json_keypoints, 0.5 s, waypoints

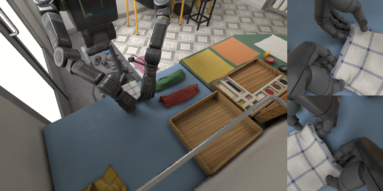R 590 -84 33, -49 0 -87, 76 50 -42, 24, tips 15 27 125, 21 66 126, 4 66 125, -13 67 122, -28 69 109. L 588 21 33, -21 0 -98, -77 61 17, 24, tips 15 -27 124, 21 -67 125, 4 -66 125, -12 -67 122, -27 -69 109. Base. Camera 985 -205 663, -50 28 -82, 52 85 -2
{"right": {"points": [648.5, -83.8, 137.8, 573.5, -95.2, 42.2, 606.7, -73.2, 23.7], "thumb": [14.9, 27.4, 124.6], "index": [21.1, 66.2, 125.5], "middle": [3.8, 66.3, 125.2], "ring": [-12.5, 67.2, 121.7], "little": [-27.6, 68.9, 109.4]}, "left": {"points": [613.8, 21.2, 150.7, 571.1, 34.6, 37.1, 605.5, 7.5, 29.7], "thumb": [15.1, -27.1, 124.2], "index": [21.1, -66.6, 125.4], "middle": [4.1, -66.4, 125.1], "ring": [-12.2, -66.8, 121.6], "little": [-27.5, -68.7, 108.8]}, "base": [0.0, 0.0, 0.000]}

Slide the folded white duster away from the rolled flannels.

{"right": {"points": [655.5, -93.9, 163.3, 598.0, -103.9, 56.2, 634.9, -84.0, 43.5], "index": [21.0, 66.6, 125.6], "middle": [4.2, 67.1, 125.1], "ring": [-12.7, 66.8, 121.8], "little": [-28.1, 68.4, 109.4]}, "left": {"points": [629.5, 28.9, 169.2, 598.0, 41.9, 52.0, 634.2, 16.7, 47.8], "thumb": [15.1, -27.3, 124.2], "index": [21.1, -67.3, 125.0], "middle": [4.1, -66.2, 125.1], "ring": [-12.2, -67.3, 121.7], "little": [-27.4, -68.8, 108.8]}}
